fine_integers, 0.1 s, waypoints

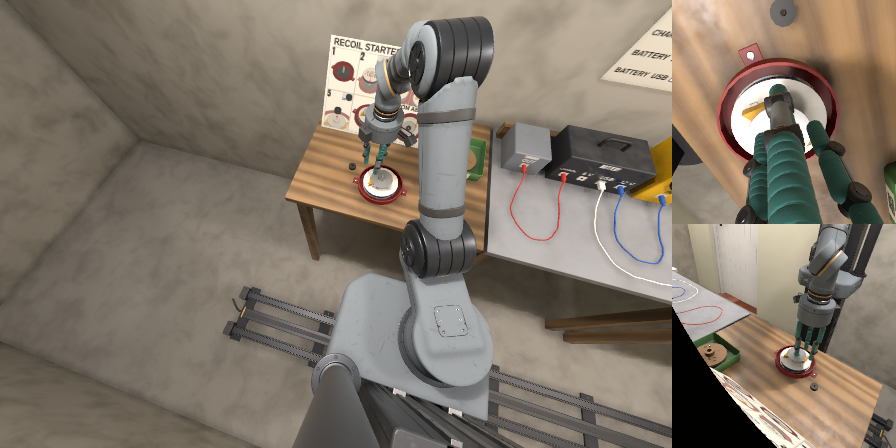R 546 221 898, 0 0 -100, 93 36 0, 42. Base. Camera -2 186 1561, 41 13 -90, 29 -96 0
54559,22132,89830,17759,25906,31,4218,0,0,0

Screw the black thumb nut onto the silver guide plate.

55417,24983,89507,16619,26652,63,4221,-2,4,0
